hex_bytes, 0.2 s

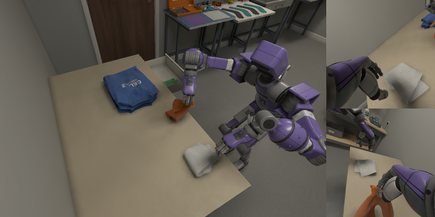R 153 698 714, 1 100 3, -15 3 -99, 4, tips 15 41 123, 22 59 125, 5 60 125, -12 54 122. L 292 749 451, -14 99 -4, 94 14 32, 43, tips 15 -18 124, 21 -76 126, 4 -76 126, -13 -76 122. Base. Camera 1697, 1 73 69, 100 -2 0

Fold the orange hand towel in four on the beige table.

7DA7A973B82E80594CFED8008008008008008008008008008008008008008008008008008008DA800800800800800800800800800800800800800800800
